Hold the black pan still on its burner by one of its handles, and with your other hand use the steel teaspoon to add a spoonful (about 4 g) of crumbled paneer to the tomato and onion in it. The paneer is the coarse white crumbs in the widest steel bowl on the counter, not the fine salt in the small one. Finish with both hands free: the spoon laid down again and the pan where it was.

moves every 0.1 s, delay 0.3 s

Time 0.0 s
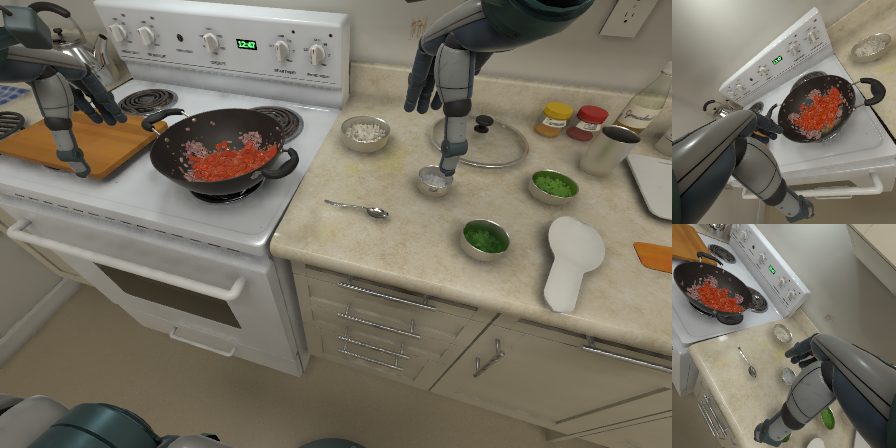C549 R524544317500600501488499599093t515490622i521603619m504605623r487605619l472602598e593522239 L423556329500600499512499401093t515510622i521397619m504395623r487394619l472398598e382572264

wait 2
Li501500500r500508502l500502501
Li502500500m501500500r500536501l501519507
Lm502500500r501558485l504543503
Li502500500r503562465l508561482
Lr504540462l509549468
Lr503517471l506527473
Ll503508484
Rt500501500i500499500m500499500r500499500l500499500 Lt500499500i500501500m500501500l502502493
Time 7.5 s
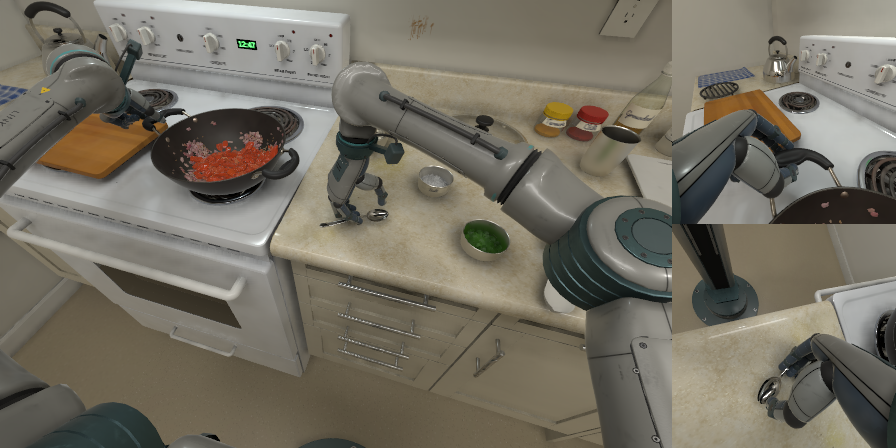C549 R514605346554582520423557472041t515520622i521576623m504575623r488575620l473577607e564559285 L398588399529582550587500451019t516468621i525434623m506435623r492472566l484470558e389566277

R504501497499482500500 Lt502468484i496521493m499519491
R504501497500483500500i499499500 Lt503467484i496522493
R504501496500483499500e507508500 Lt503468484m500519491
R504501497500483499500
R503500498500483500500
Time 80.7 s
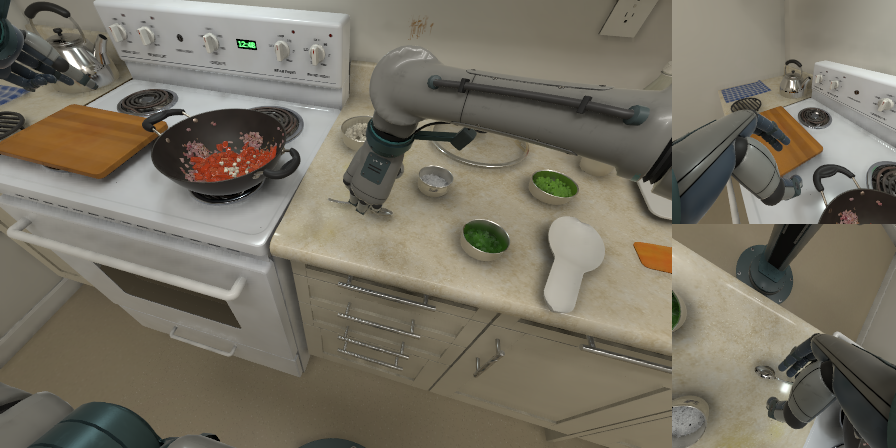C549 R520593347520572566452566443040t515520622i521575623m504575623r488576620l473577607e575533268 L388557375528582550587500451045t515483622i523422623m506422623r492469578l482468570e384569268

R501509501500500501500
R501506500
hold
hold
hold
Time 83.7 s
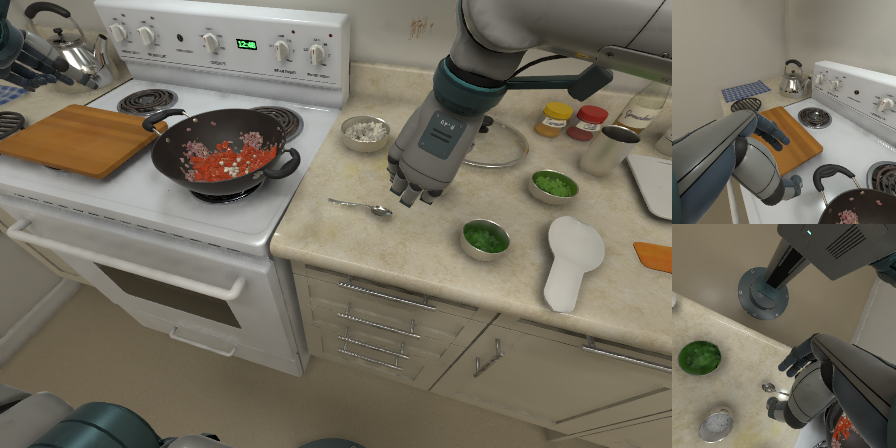C549 R532567325520574564451564441040t515520622i521575623m504575623r488576620l473577607e588523249 L388557375528582550587500451045t515483622i523422623m506422623r492469578l482468570e383569268

hold
hold
hold
hold
hold
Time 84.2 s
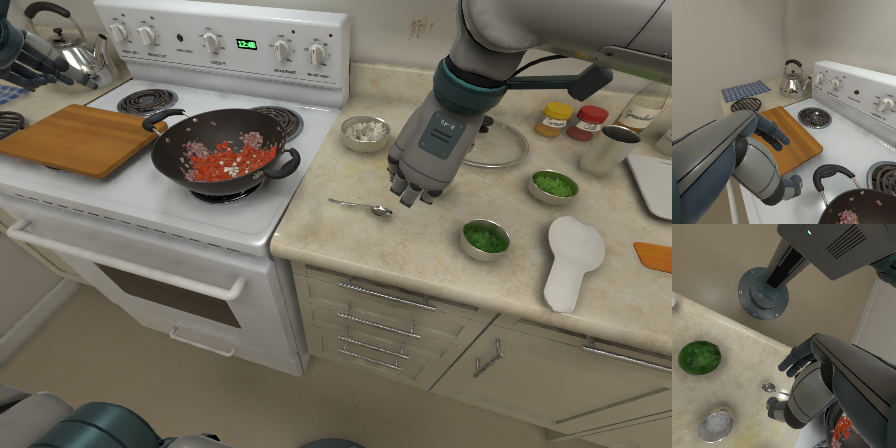C549 R532567325520574564451564441040t515520622i521575623m504575623r488576620l473577607e588523249 L388557375528582550587500451045t515483622i523422623m506422623r492469578l482468570e384569268

done
